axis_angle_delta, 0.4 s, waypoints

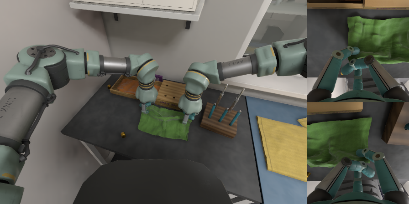R 465 -152 59, 1 -1 -100, -79 -62 0, 14, tips 0 28 102, 6 1 144, -10 5 147. L 524 21 58, 1 0 -100, 19 -98 0, 14, tips 0 -28 103, 6 -1 145, -9 -5 147. Base. Head -1 47. Camera 106 -2 565, 68 -1 -74, -1 -100 0

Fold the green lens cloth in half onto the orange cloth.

right position: -0.4 0.2 2.1; rotation: -0.56 0.83 -0.06 0.1; gripper: 0.0; thumb: 0.0 0.0 0.0; index: -0.2 0.1 0.0; middle: 0.5 -0.3 -0.2
left position: -0.5 0.2 2.2; rotation: 0.19 0.97 0.18 0.1; gripper: 0.0; thumb: 0.0 0.0 -0.2; index: -0.2 -0.2 0.0; middle: 0.5 0.2 -0.3
base: 0.0 0.0 0.0
